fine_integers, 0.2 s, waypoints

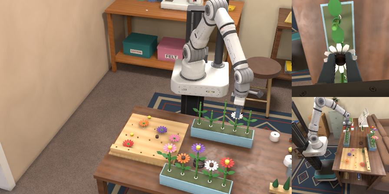R 510 251 177, -1 0 -100, 99 -16 -1, 17. Base. Camera 1943 80 1279, -80 -16 -58, -18 98 -3
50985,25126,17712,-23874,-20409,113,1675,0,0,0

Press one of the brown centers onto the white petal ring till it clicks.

50927,25054,17720,-23821,-20456,81,3175,2,1,-4
